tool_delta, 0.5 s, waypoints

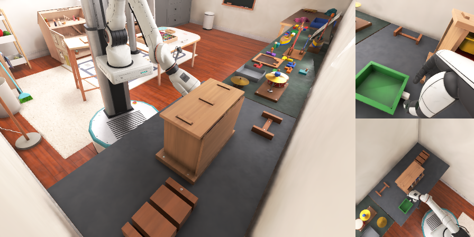R 112 561 805, 21 94 27, 79 0 -61, 30, tips 21 31 177, 21 103 178, 9 62 106, -14 57 94, -31 56 85. Base. Camera 632, 4 66 75, 100 -6 0

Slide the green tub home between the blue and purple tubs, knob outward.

R501499541501501500473t500518500i501480500m500500500r499500500l501500500 B500500500
